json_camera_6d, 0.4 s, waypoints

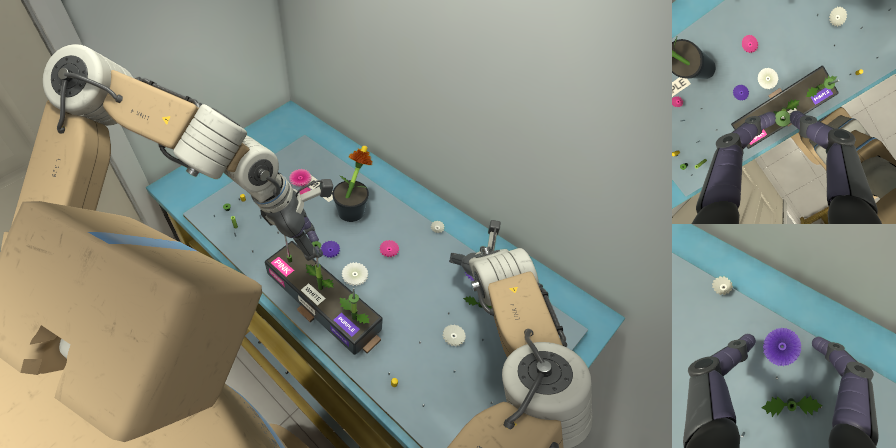R 303 80 1026, 21 0 98, 96 19 -20, 67, tips 0 -42 146, 0 41 147. L -38 37 881, 37 52 77, 24 74 -62, 14, tips 0 15 146, 0 -16 147. Base. Camera 917, -4 -63 -78
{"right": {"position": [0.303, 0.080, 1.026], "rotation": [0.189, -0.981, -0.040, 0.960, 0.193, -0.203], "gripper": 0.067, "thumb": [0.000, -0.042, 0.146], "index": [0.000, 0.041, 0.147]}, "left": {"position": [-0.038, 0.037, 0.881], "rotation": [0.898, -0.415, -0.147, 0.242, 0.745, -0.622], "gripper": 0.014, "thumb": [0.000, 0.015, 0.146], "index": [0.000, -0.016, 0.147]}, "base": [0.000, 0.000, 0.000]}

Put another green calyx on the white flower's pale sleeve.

{"right": {"position": [0.304, 0.080, 1.026], "rotation": [0.189, -0.981, -0.040, 0.960, 0.193, -0.203], "gripper": 0.068, "thumb": [0.000, -0.043, 0.146], "index": [0.000, 0.042, 0.147]}, "left": {"position": [-0.038, 0.040, 0.884], "rotation": [0.898, -0.415, -0.147, 0.242, 0.745, -0.621], "gripper": 0.000, "thumb": [0.000, 0.011, 0.145], "index": [0.000, -0.011, 0.145]}, "base": [0.000, 0.000, 0.000]}
